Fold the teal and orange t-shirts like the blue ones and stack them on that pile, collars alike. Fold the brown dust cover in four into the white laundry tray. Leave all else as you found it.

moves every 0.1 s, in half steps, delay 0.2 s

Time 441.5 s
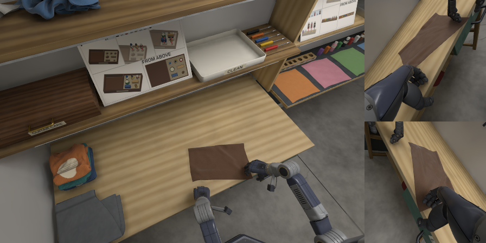C556 R592757336508599494419510557040t515519625i521573625m504574625r488575622l472577609e641717258 L525757305499599490491490401041t515482625i521426625m504426625r487425622l472423609e541716213

Rm500501501
hold
hold
hold
Ri500501501 L503498499
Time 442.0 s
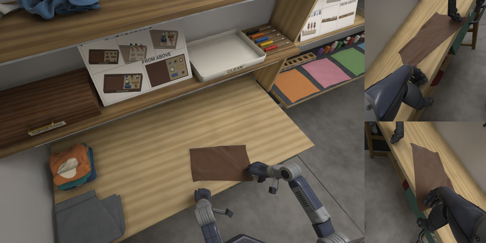C556 R593757334508599494419510557040t515519625i520574625m504574625r488575622l472577609e643717256 L526757304499599490491490401041t515482625i521426625m504426625r487425622l472423609e543717211

Ri501501501 L500490504
Rm500502501 L495482511
L491476520
L488474527
Ri500501500 L486480535500506500500
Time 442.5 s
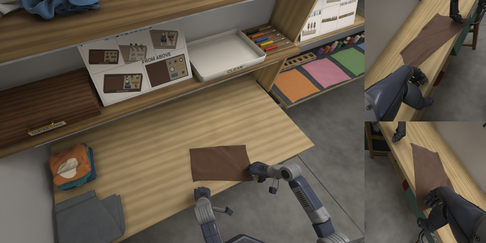C556 R593757334508599494419510557041t515519625i521574626m504574626r488575622l472577609e643717256 L525754306499599489491489401041t515482625i521426625m504426625r487425622l472423609e541716212

Rm500502500 L484486539500512500500
L486490546500516500500
L486494551502518501500
Ri500501499 L488494550502518501500
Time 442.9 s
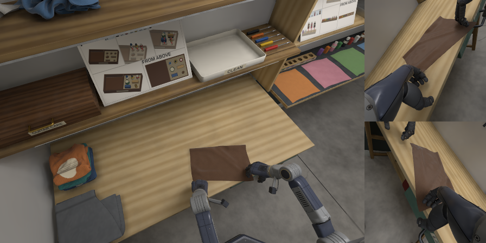C556 R593757334508599494419510557041t515519625i521574626m504574625r488575622l472577609e643717256 L522751313499599489487489401041t515482625i521426625m504426625r487425622l472423609e533714219

L487494547500518500500
L488496541501518498500
L491500533503516499500
Ri500500501 L492512523502510501500
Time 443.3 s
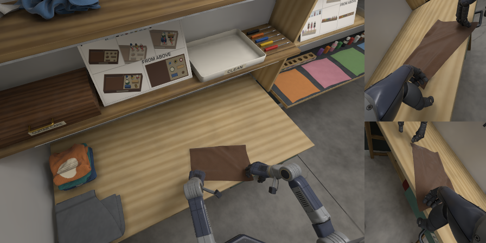C556 R593757334508599494419510557041t515519625i521574625m504575625r488575622l472577609e643717256 L519750324497599489473489404041t515482625i521426625m504426625r487425622l472423609e525708230

L493526515
L497530507
L498526504
Rm500501501 L499514502
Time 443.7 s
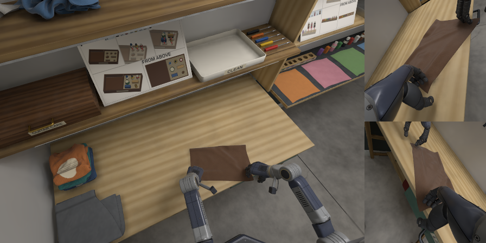C556 R593757334508599494419510557041t515519625i521574625m504575625r488575622l472577609e643717256 L516754330496599490466489407041t515482625i521426625m504426625r487425622l472423609e522704236

hold
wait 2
L501502498
L501504498
L502504496
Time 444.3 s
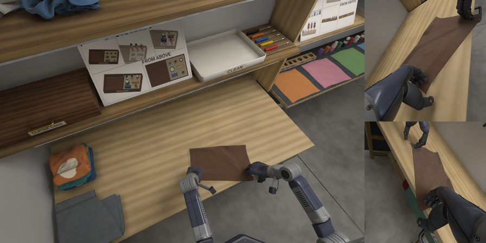C556 R593757334508599494419510557041t515519625i521574626m504575625r488575622l472577609e643717256 L516757331496599490466489407041t515482625i521426625m504426625r487425622l472423609e523704237

L502506496
hold
hold
hold
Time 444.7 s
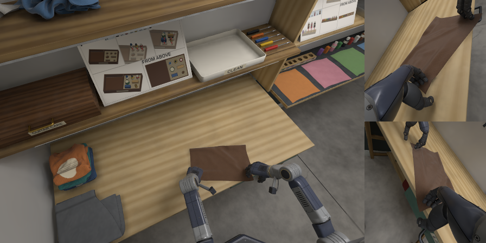C556 R593757334508599494419510557041t515519625i521574626m504575626r488575622l472576609e643717256 L516757331496599491466490407040t515482625i521426625m504426625r487425622l472423609e523704237

hold
Rm501500500 L501506494
L501506487498498499500
L501506478497496501500i500499501
Ri501500499 L503506470497494501500
Rm499501500 L505506465497492501500
L505506460496492500500i501501500
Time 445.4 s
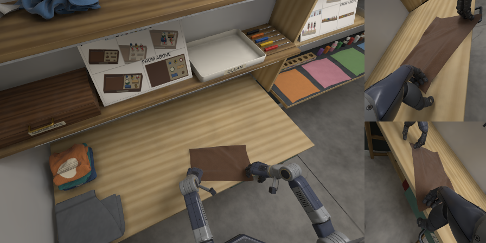C556 R593757334508599494419510557041t515519625i521574626m505574625r488575622l472576609e643717256 L516757329497600491467491406041t515482625i521425625m504425625r487425622l472423609e523706235

L508506459496492500500i501502499
Ri499500501 L508506459497492501500
L509506460497492501500i500502499
L509504460496490500500i500502500
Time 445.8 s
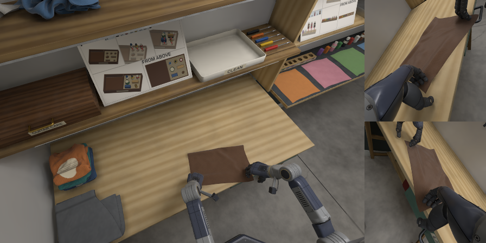C556 R593757334508599494419510557041t515519625i522574625m504574625r488575622l472577609e643717256 L517757323497600491472490404042t515482625i521424626m504425625r487425622l472423609e527710228

R503502499 L511504461496490500500i500502500
L513504462498490499500
Rm500500501 L515504463498492499500i500502500
L515504463497492501500
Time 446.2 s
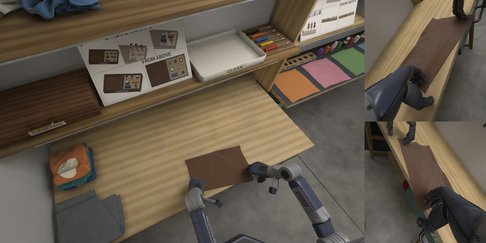C556 R593757334508599494419510557041t515519625i521574625m504575625r488575622l472576609e643717256 L519757314498599490480490402041t515481625i521425625m504426625r487425622l472423609e532713221

L514502465497492501500
L515502467497492501500
L512504473497492501500
L510504478
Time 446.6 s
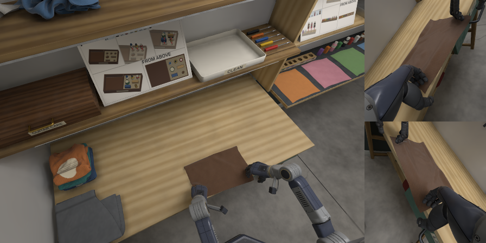C556 R593757334508599494419510557041t515519625i521574626m504574626r488575622l472576609e643717256 L522757307499599490487490401041t515481625i521426625m504426625r487425622l472423609e539716214

L507504485498498499500i499502501m499499501
L504504491498498499500
hold
hold
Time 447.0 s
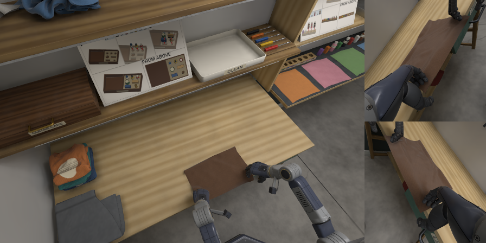C556 R593757334508599494419510557041t515519625i521574626m504574626r488575622l472576609e643717256 L524757303499599490491490401041t515481625i521426625m504426625r487425622l472423609e543717211

hold
Li501502499m501500500
Rm500501500
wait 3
R503502497 L502504495m500499500
R504504495 L503504493
R505504494 L505504489
R504504491i500501500m501500500 L507502485
